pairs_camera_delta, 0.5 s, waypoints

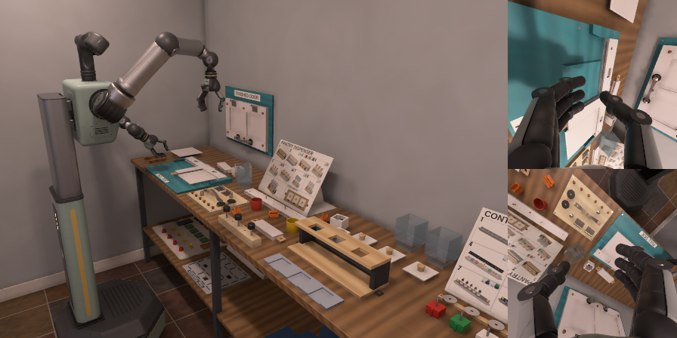R -210 -305 1953, -1 95 32, -96 -9 25, 69, tips 0 -44 145, 23 43 146, 0 42 147, -23 43 147. L -555 -108 2428, 62 51 59, 57 -82 11, 22, tips 0 20 145, 23 -19 147, 0 -19 147, -23 -19 146. Base. Camera 1619, 0 -95 -32

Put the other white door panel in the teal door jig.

R: position x=+0 y=+0 z=+1 rotation rx=-0.1 ry=+0.0 rz=+0.0 grip=-1 thumb thumb_x=+0 thumb_y=+0 thumb_z=+0 index index_x=+0 index_y=+0 index_z=+0 middle middle_x=+0 middle_y=+0 middle_z=+0 ring ring_x=+0 ring_y=+0 ring_z=+0 | L: position x=-27 y=-38 z=+189 thumb thumb_x=+0 thumb_y=+0 thumb_z=+0 index index_x=+0 index_y=-1 index_z=-1 middle middle_x=+0 middle_y=+0 middle_z=+0 ring ring_x=+0 ring_y=+0 ring_z=+0 | base forward=+0 left=+0 turn_left=+0.0
